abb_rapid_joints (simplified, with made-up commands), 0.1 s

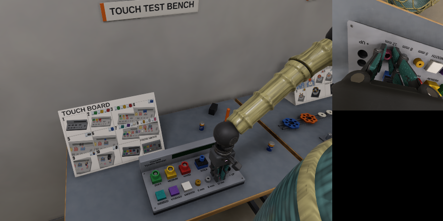R joints 105 30 48 130 -103 -56 96, 503 -71 57, 1 -2 -100, -4 100 -2, 17. Torso joints 741. Base. Camera 52 279 799, 76 -22 -61, -29 -96 -1
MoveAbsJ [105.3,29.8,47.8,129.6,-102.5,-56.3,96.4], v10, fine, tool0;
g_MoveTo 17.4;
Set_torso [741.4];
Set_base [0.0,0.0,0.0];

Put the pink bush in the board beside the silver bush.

MoveAbsJ [104.6,29.9,47.7,129.3,-103.3,-56.2,96.6], v40, fine, tool0;
g_MoveTo 0.4;
Set_torso [742.5];
